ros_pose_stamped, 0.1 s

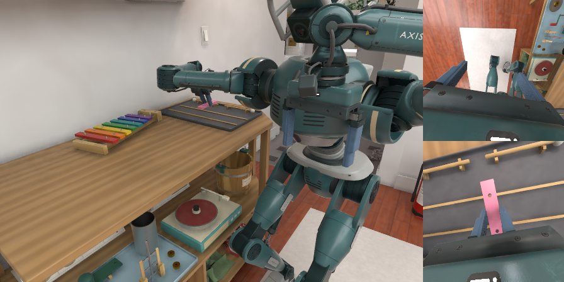R -71 -646 77, -41 -9 -91, -23 97 1, 27. L 364 202 250, 0 0 -100, 0 -100 0, 110. Base. Camera 802 433 476, -58 -71 -41, -76 65 -4
right_pose: {position: {x: -0.0706, y: -0.6457, z: 0.0769}, orientation: {x: 0.114, y: -0.970, z: 0.020, w: 0.214}}
right_gripper: {position: 0.0267}
left_pose: {position: {x: 0.3641, y: 0.2022, z: 0.2500}, orientation: {x: -1.000, y: 0.000, z: 0.000, w: 0.000}}
left_gripper: {position: 0.1100}
base: {forward: 0.0000, left: 0.0000, turn_left: 0.000}

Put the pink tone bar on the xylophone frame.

right_pose: {position: {x: -0.0493, y: -0.6593, z: 0.0995}, orientation: {x: 0.180, y: -0.960, z: 0.034, w: 0.212}}
right_gripper: {position: 0.0017}
left_pose: {position: {x: 0.3642, y: 0.2024, z: 0.2499}, orientation: {x: -1.000, y: 0.000, z: 0.000, w: 0.000}}
base: {forward: 0.0001, left: 0.0000, turn_left: 0.000}
